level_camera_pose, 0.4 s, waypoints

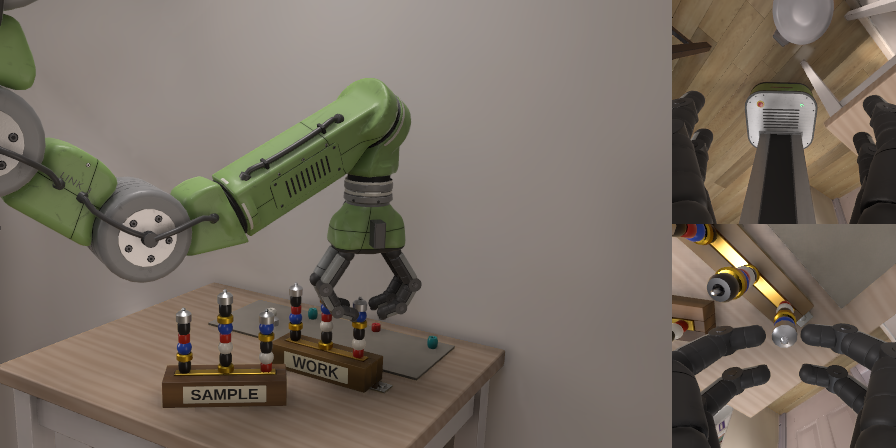R 44 335 902, 0 100 0, 97 0 26, 25, tips 18 -21 131, 18 20 130, -18 20 130, -18 -20 130. L -562 266 1033, 0 100 0, 98 0 18, 126, tips 18 74 147, 18 -74 147, -18 -74 147, -18 74 147. Base. Camera 1253, 1 23 97, 100 -3 0
R511584476500600500597500526025t500500500i500500500m500500500r500500500 L360567508500600500598500518126t500500500i500500500m500500500r500500500 B500500500

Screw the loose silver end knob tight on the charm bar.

R514584478500600500543500590025r500500499
